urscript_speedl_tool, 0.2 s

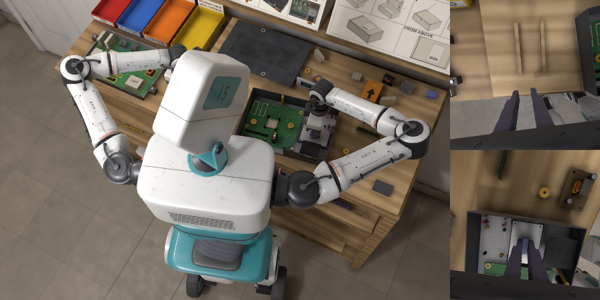R 175 1406 745, 0 100 -1, -34 -1 -94, 11. L -250 1341 855, 0 100 0, 91 0 -42, 26. Base. Camera 1448, -9 89 44, 100 10 0

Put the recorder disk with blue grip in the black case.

speedl(in_tool([0.000, -0.001, 0.003, 0.00, 0.00, 0.02]), a=5) # right
rq_move(203) # right
speedl(in_tool([0.000, 0.000, 0.000, 0.00, 0.00, 0.00]), a=5) # left
rq_move(204) # left
set_base([0.000, 0.000, 0.00])
